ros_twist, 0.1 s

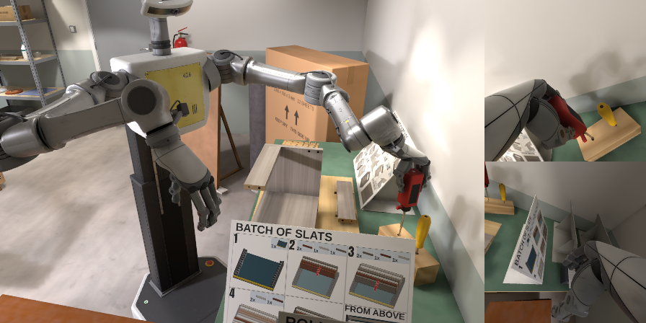R 649 -293 1107, -18 1 -98, 97 17 -17, 79, tips 11 3 134, 25 99 136, 7 99 135, -11 99 132. L 836 309 980, 3 2 -100, -51 -86 -3, 35, tips 15 -28 133, 22 -79 136, 5 -79 135, -12 -66 130. Base. Camera 1166 -596 1509, -68 58 -45, 66 75 -3

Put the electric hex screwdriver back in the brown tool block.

right_twist: {linear: {x: 0.000, y: 0.000, z: 0.000}, angular: {x: 0.00, y: 0.00, z: 0.00}}
right_gripper: {position: 0.079}
right_thumb: {thumb_x: 0.000, thumb_y: 0.000, thumb_z: 0.000}
right_index: {index_x: 0.000, index_y: 0.000, index_z: 0.000}
right_middle: {middle_x: 0.000, middle_y: 0.000, middle_z: 0.000}
right_ring: {ring_x: 0.000, ring_y: 0.000, ring_z: 0.000}
left_twist: {linear: {x: 0.001, y: -0.002, z: -0.017}, angular: {x: 0.03, y: -0.01, z: 0.00}}
left_gripper: {position: 0.020}
left_thumb: {thumb_x: 0.000, thumb_y: 0.000, thumb_z: 0.000}
left_index: {index_x: 0.000, index_y: 0.000, index_z: 0.000}
left_middle: {middle_x: 0.000, middle_y: 0.000, middle_z: 0.000}
left_ring: {ring_x: 0.000, ring_y: 0.000, ring_z: 0.000}
cmd_vel: {linear: {x: 0.000, y: 0.000}, angular: {z: 0.00}}
